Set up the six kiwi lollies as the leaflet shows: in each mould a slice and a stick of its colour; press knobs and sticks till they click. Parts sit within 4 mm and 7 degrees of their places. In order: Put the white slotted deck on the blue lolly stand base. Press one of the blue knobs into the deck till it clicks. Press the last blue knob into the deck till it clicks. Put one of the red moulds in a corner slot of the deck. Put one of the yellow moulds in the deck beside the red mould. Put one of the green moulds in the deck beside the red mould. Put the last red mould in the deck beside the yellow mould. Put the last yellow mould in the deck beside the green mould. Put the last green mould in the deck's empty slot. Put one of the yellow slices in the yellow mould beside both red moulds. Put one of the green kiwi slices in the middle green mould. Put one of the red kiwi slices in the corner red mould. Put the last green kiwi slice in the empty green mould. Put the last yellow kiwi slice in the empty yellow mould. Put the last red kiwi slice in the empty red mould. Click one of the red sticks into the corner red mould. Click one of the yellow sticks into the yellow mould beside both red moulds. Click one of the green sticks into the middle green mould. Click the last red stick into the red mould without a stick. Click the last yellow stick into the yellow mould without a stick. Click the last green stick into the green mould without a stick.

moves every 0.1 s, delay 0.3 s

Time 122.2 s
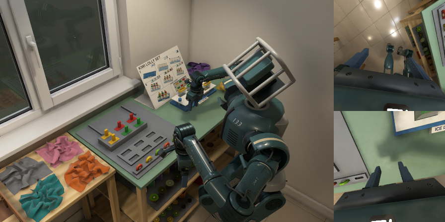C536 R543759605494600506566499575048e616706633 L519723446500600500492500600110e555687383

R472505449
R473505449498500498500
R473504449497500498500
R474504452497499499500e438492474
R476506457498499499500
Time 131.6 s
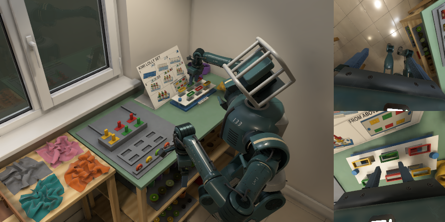C536 R550753670489599510568500573049e622707631 L519723446500600500492500600110e555686383

Re500501500
hold
hold
hold
R497502505497500497519
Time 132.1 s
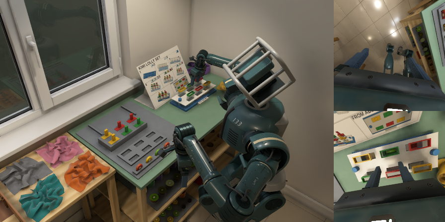C536 R551752668485598514568500573049e626709629 L519723446500600500492500600110e555687383

R493504509495500495500
R490505512494500494500
R490505513494500493500
R491505511494500493500
R492507510495500494500
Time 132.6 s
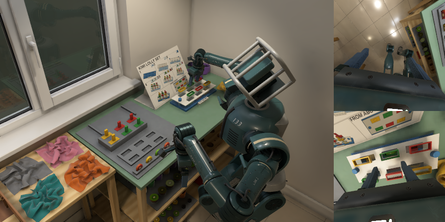C536 R549753670490599509568500573067e622707631 L519723446500600500492500600110e555686383

R495513507497500496500
R497518504
R499518501
R500514500
R500508500
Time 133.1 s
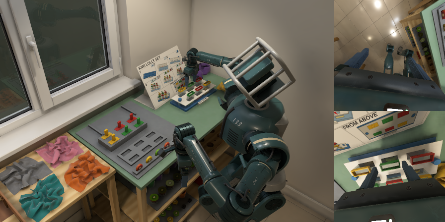C536 R545758676500600500568500573068e609704636 L519723446500600500492500600110e555687383

hold
hold
R500500500500500500480
hold
hold
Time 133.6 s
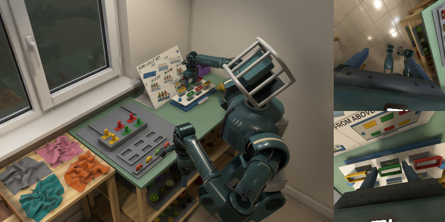C536 R545763676500600500568500573068e608704636 L519723446500600500492500600110e555687383

hold
hold
hold
R500490500500500500490e500502500
R500480500e500502500
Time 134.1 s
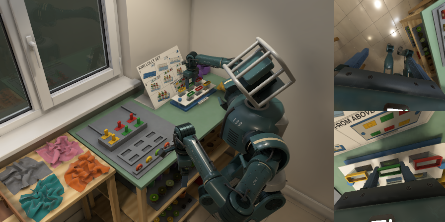C536 R545763676500600500568500573055e608704636 L519723446500600500492500600110e555687383

R500475500
R500475500
R500480500
R500486499
R499493498504500496500
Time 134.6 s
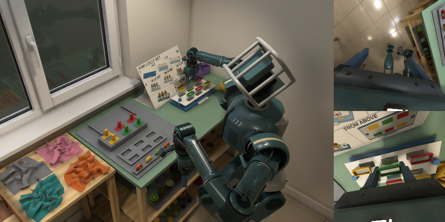C536 R545755676500600500568500573055e608705636 L519723446500600500492500600110e555687383

R497498497508500492500
R496501496510500490500
R496501496510500491500
R498501498506500495500
hold
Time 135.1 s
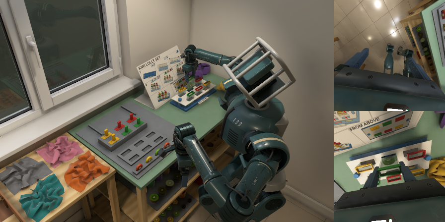C536 R544750675508599508568489573055e607703636 L519723446500600500492500600110e555687383

R502500501496500503500
R502499502492500507500
R502499503492500507500
R502499503495500506500
R502499502496500504500e503505499
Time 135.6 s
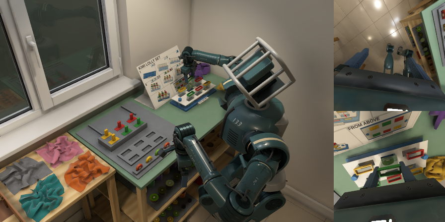C536 R544750674511599512567484572055e605702637 L519723446500600500492500600110e555687383

R502499501497500503500
R501500501498500502500
R501500501498500502500
hold
R500500500499500501500
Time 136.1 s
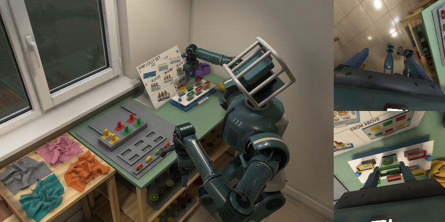C536 R545750675502600503568497573055e607704636 L519723446500600500492500600110e555686383

R500500500499500501500
R500501500
R500505500
R500511500
R500514500
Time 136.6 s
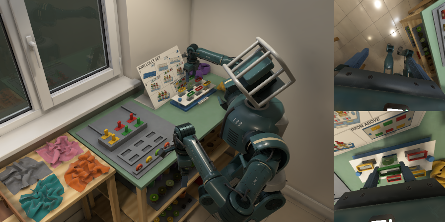C536 R545750676500600500568500573055e608704636 L519723446500600500492500600110e555686383

R500515500
R500517500
R500518500
R500516500
R500513500e499505500
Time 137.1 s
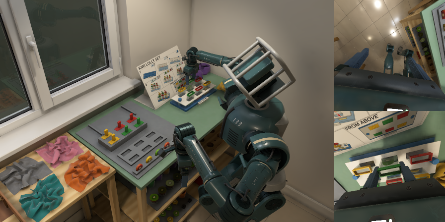C536 R545757676500600500568500573055e608704636 L519723446500600500492500600110e555686383

R500507500e500503500
R500502500e500501500
hold
hold
R500501500500500500511
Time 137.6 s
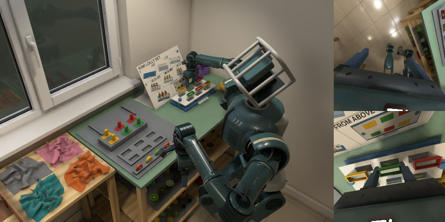C536 R545763676500600500568500573055e608705636 L519723446500600500492500600110e555686383

hold
hold
hold
R500497500
R500486500
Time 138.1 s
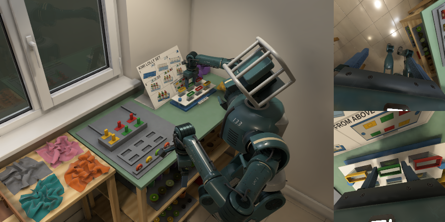C536 R545763676500600500568500573066e608705636 L519723446500600500492500600110e555686383

R501476499
R503477495502500502500
R507485491504500505500
R512491487507500507500
R513494485508500509500e536512485
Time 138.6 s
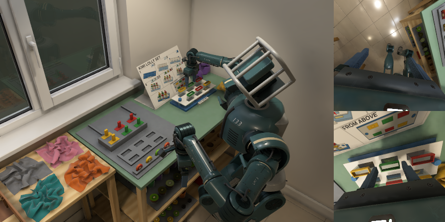C536 R545757675499600501568500573066e609704636 L519723446500600500492500600110e555686383

R510496487507500508500e530510486
R507498490504500505500e519506490
hold
R501500499500500501500
hold
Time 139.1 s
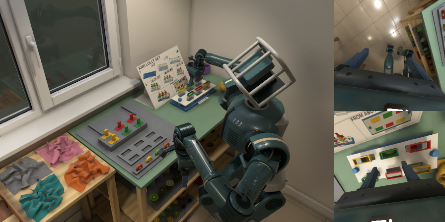C536 R551752669486598513568500573066e624708630 L519723446500600500492500600110e555686383

hold
hold
R495501486499500498483
R490502471497500497500
R485503459496499495500e491498505
R483503452495499494500e487499507
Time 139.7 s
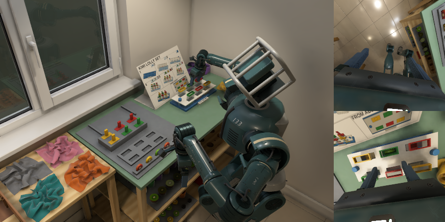C536 R551752668485598513568500573066e626708629 L519723446500600500492500600110e555686383

R482503449494500494500e484498508
R483504449494500495500e479495509
R482504449495500495500e477494510
R482504449496500495500e473496510
R481503449497499497500e473496509
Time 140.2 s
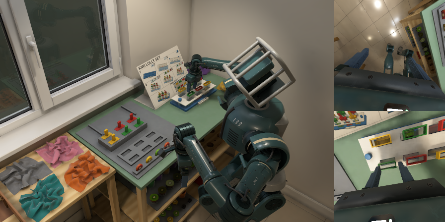C536 R544754647494600506568500574049e621707631 L519723446500600500492500600110e555686383

R481504450498499499500e472495508
R481505450e468496507
R481505450
R480504450
R481505450
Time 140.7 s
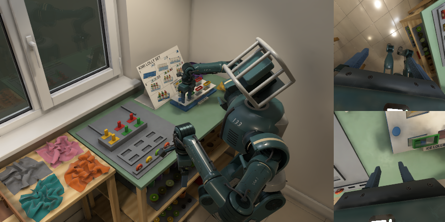C536 R534756619500600501567500574049e607704636 L519722446500600500492500600110e555687383

R481505450499499500500
R481505450
R481505450
R481504450
R480504450e445493481
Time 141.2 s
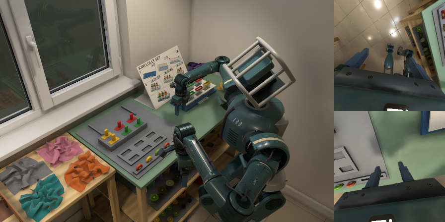C536 R524758593500600501566500575049e583701638 L519723446500600500492500600110e555686383

R480505450e445493475
R481505451e449494472
R482505451500499500500e451497467
R482504454e457498466
R484506459
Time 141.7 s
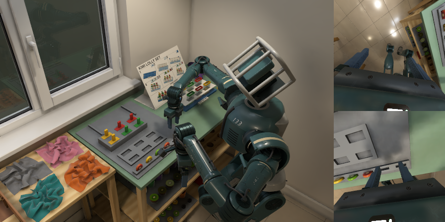C536 R513761566500600500566500575049e552697629 L519723446499600500492500600110e555686383

R490509473
R495512487
R498509497
hold
hold
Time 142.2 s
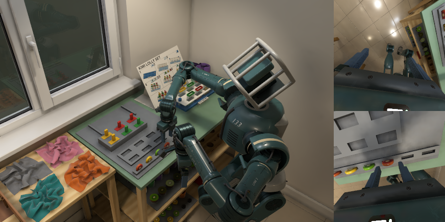C536 R505764544500600501566499576049e532697612 L519723446500600500492500600110e555687383

R501500500
hold
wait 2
R500511500
R500521500
R500523501
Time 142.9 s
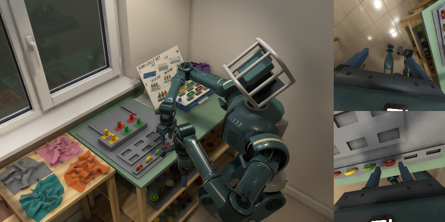C536 R505766543500600500566500576049e531698611 L519723446500600500492500600110e555687383

R500517500
R500510500
hold
hold
R500499500500500500493
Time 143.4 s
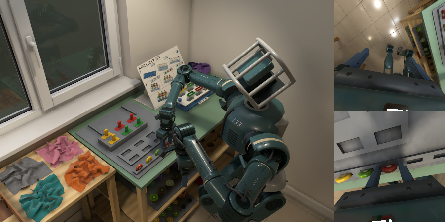C536 R505775543500600500565500576049e530702611 L519723446500600500492500600110e555687383

hold
hold
hold
hold
hold
R500500500500500500497
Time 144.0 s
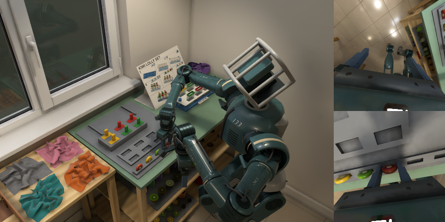C536 R505776543500600500566500576042e530702610 L519723446500600500492500600110e555687383

hold
hold
R500501500
R500502500
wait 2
R500501500
hold
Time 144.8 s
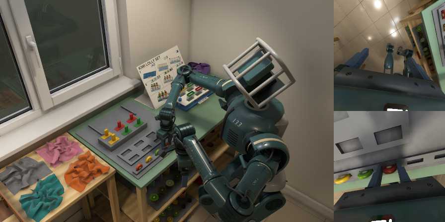C536 R505776543500600500566500576039e530703610 L519723446500600500492500600110e555687383

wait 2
R501490500
R501480501
R502477506
R504480513
R509484526e521490521
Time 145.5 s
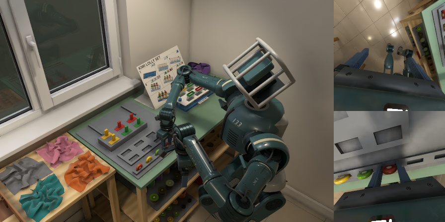C536 R505775543500600500565500576039e530702611 L519723446500600500492500600110e555687383

R514489538
R518491547
R519492552
R519490553500501500500
R519491553
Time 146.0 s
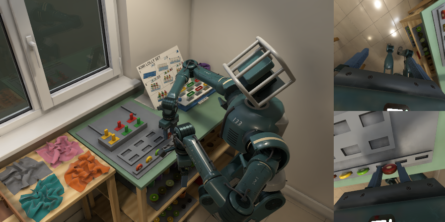C536 R508765554500600500566500576039e540697620 L519722446499600500492500600110e555686383

R520491553
R520491552
R519491553
R519491553e555510503
R519491553e550512500
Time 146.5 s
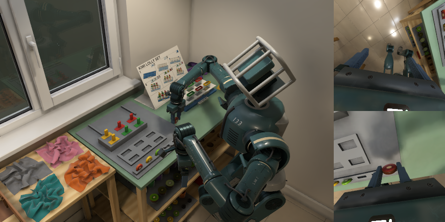C536 R519760582500600500566501575039e570699636 L519723446500600500492500600110e555686383

R519491552
R519490552500501500500
R520491553
R520492553e529506493
R519493553e524508493
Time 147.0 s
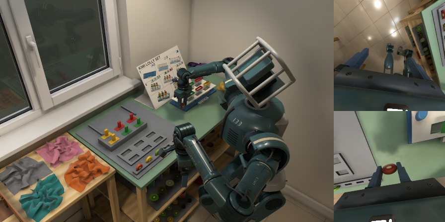C536 R529755610500600499566501575039e599704638 L519723446500600500492500600110e555686383

R519495553
R520497553
R520498553501501500500e509500497
R519497554e506501498
R519497554e500501500
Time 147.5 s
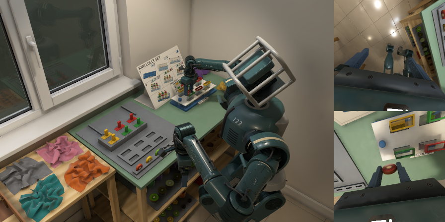C536 R540751638500600499567501574039e614707634 L519722446499600500492500600110e555686383

R519497553e497499501
R519498553e493496503
R519498553e490494504
R517498550e484495506
R515500545e483496505
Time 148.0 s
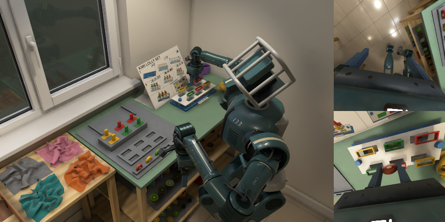C536 R551750666500600499568501574039e616707633 L519722446499600500492500600110e555686383

R510506531502501500500
R505510517
R500507507
R499503502
hold
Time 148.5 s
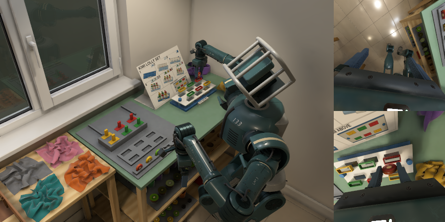C536 R560751690500600499568501573039e610704635 L519723446500600500492500600110e555686383

hold
hold
R500502500
R501504500
R501508500
R500511500
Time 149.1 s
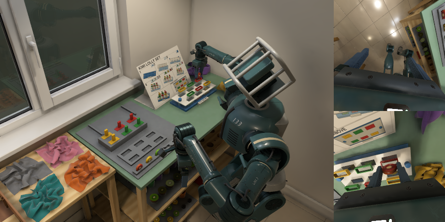C536 R560753692500600500568500573039e609704636 L519723446500600500492500600110e555686383

R500512501
R500510500
hold
hold
R499502500
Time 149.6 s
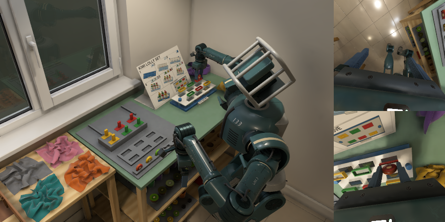C536 R560757692500600500568500573039e609705636 L519723446500600500492500600110e555686383

hold
R500500500
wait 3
R500500500500500500504
hold
hold
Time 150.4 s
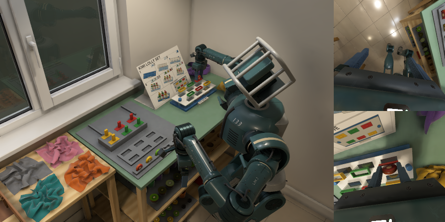C536 R560758692500600500568500573039e609705636 L519723446500600500492500600110e555686383

hold
R500500500500500500505
R500495499
R502489497501500501500
R505489493503500503500
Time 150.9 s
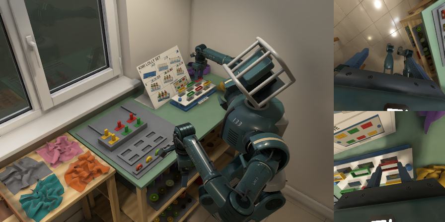C536 R560758692500600500568500573047e609705636 L519723446500600500492500600110e555686383

R508493489505500506500
R510495487507500508500
R511495486507500508500
R508496488505500506500
R505498492503500504500
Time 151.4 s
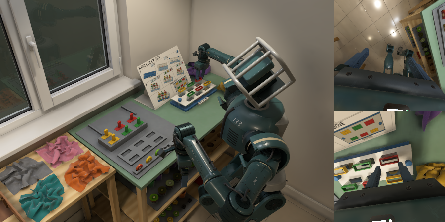C536 R563754689494600506568500573048e617705633 L519723446500600500492500600110e555686383

R502500496502500502500
R501500499
Re499505500
hold
hold
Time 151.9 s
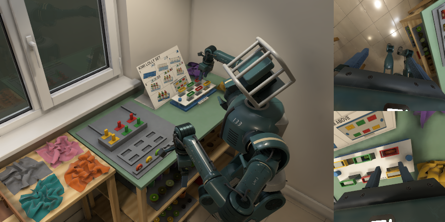C536 R566752684486598514568500573048e629708627 L519723446500600500492500600110e555686383

hold
R494501486499500499500
R487502471497500498500
R482502459496500496500
R479502454496500496500e497498502
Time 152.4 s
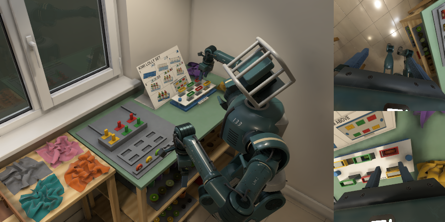C536 R566752684486598514568500573048e629709627 L519723446500600500492500600110e555686383

R477503451496499496500e495500503
R477503450495499496500e491501505
R478503450495500495500e488499507
R477502450495500495500e484498509
R477503450496499496500e480496510
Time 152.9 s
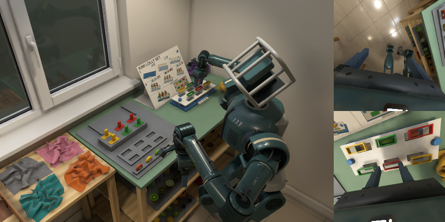C536 R555754660492599507568500574048e628708627 L519723446500600500492500600110e555686383

R477503450496499497500e478496510
R477503450e475496510
R477503451499500499500e473496510
R477504451e470496510
R476504452e464495509
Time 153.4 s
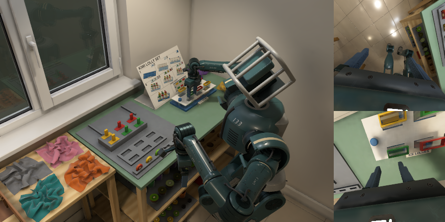C536 R543755634500600501567500574048e619707632 L519723446500600500492500600110e555686383

R476504452e461493509
R476503451499499500500e456492507
R477504450
R476503451
R477504451
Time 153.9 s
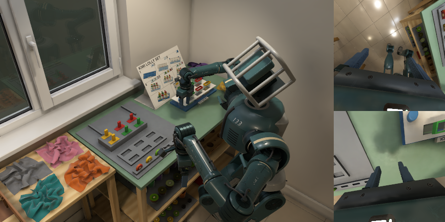C536 R531757608500600501567499574048e601704637 L519723446500600500492500600110e555686383

R477504451
R477504451
R476504451
R476503451
R477503451500499501500e447494471
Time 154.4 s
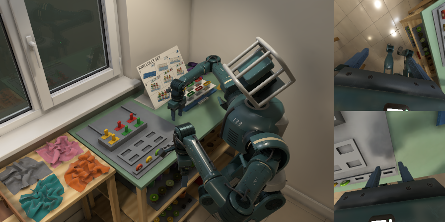C536 R518759581500600500567499575048e572699636 L519723446500600500492500600110e555686383

R477503452e451493468
R476504452e454494464
R477504451499500500500
R477504452
R479504455
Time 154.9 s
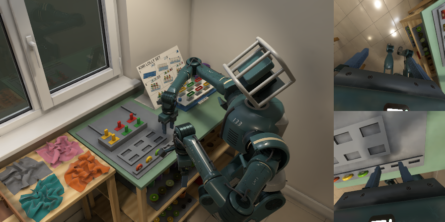C536 R506761555500600501566500575048e543696622 L519723446499600500492500600110e555686383

R481505460500499500500
R487509473
R494512487
R498509496499500501500
hold
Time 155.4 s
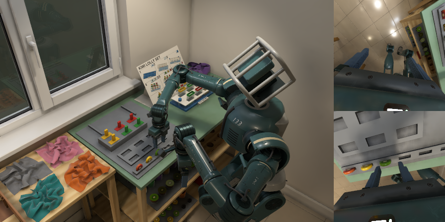C536 R494764532501600501565499576048e524696601 L519723446500600500492500600110e555686383

hold
hold
hold
R499510501
R498520502
R499523501
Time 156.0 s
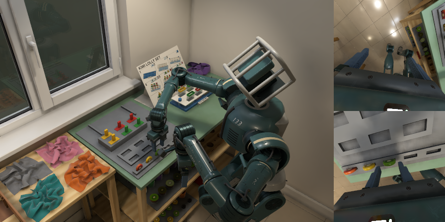C536 R493767530500600500565500576048e522698598 L519723446500600500492500600110e555686383

R500517500
R500509500
R500503500
hold
R500500500500500500494
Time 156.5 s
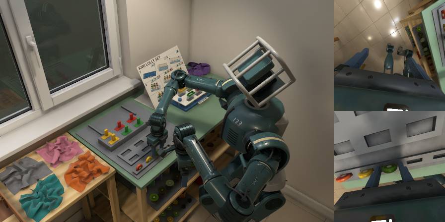C536 R493775530500600500565500576048e521702597 L519723446500600500492500600110e555686383

hold
hold
hold
hold
hold
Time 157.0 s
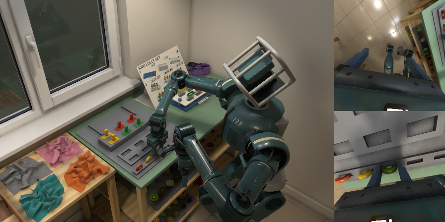C536 R493775530500600500565500576042e521703597 L519723446500600500492500600110e555686383

R500500500500500500497
hold
hold
R500501500
R500502500
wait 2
R500501500
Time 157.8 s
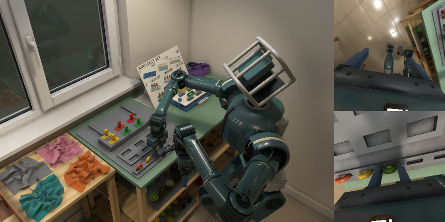C536 R493776530500600500565500576040e521703597 L519723446500600500492500600110e555686383

hold
R500499500
R500490500
R500481501
R502478505e503486506 Le500501500
R505480511
R510485522
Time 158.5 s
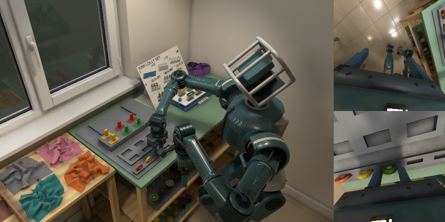C536 R493774530500600500565500576040e521702597 L519723446500600500492500600110e555686383

R514490533
R518492543
R520493548
R521493549500501500500
R521492550
